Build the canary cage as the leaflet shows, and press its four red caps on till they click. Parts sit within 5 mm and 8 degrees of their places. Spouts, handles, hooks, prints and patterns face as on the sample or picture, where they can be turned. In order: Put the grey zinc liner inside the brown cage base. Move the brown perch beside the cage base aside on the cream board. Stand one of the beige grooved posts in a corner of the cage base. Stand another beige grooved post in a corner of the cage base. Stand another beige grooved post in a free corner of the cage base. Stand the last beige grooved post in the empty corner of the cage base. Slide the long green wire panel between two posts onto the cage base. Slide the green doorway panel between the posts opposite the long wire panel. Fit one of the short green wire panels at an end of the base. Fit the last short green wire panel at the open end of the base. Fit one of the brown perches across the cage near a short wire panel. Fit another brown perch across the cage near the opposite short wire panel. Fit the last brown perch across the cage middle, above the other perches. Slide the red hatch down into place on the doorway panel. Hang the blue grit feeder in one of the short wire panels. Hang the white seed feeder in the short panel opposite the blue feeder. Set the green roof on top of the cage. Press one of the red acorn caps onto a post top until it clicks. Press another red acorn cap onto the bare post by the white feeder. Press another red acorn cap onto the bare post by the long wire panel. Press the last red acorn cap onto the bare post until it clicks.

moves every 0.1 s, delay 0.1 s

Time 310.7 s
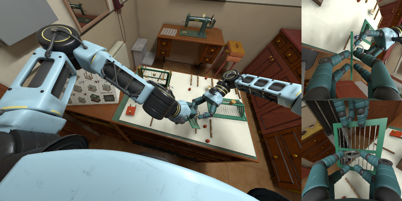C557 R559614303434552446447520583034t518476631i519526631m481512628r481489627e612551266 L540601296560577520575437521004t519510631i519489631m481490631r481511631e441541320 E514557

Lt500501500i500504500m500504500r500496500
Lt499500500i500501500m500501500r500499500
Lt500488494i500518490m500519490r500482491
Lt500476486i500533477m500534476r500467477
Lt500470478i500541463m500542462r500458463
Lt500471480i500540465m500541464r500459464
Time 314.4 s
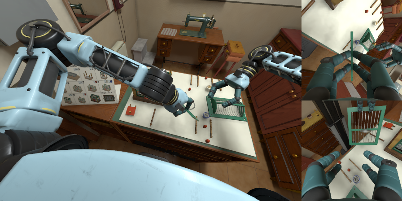C557 R582597314444569454450516585054t518465631i519535631m481534631r481466631e612542265 L534591304554582519567445550000t519507629i519493630m481493630r481507630e434538318 E514557

R570463509520502474500e508469477 L465455541475463503500
R572463508520503474500 L464457543476462503500e474486488
R572463507519503474500 L463461544477461504500
R571463505518503475500 L462464545478461504500
R569464503517504476500 L462468546479460505500
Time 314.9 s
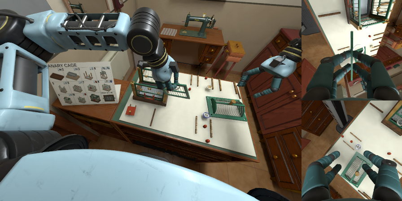C557 R611583319471593478458508590054t518465631i519535631m481534631r481466631e617530255 L520574321541590515531471591000t519507629i519493630m481493630r481507630e422532314 E514557

R565466501515505477500 L461472547481459505500
R556471499513504480500 L461476547482458506500
R545476498510504483500 L461480547484458507500e500488496
R529484498507502489500 L461485547485458507500
L461489547486457507500
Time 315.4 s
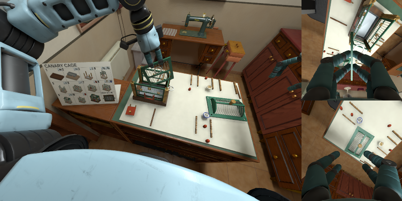C557 R634572320496600497464501593054t518465631i519535631m481534631r481466631e619526247 L505565339528596509478497598000t519507629i519493630m481493630r481507630e418529312 E514557

L461495547487456508500
L461500547489456509500
L462505546490456509500
R499499499 L462510545492456509500e516499506
L465516542493457510500e519499506
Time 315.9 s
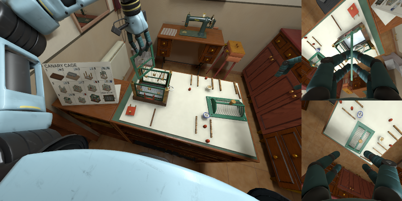C557 R637570319499600499464501593054t518465631i519535631m481534631r481466631e619525245 L491564358514599504428507569000t519507629i519493630m481493630r481507630e421527312 E514557

L467520538495459510500
L474521530497467508500
L481520521498477506500
L487517513499485504500
L491512507500491503500
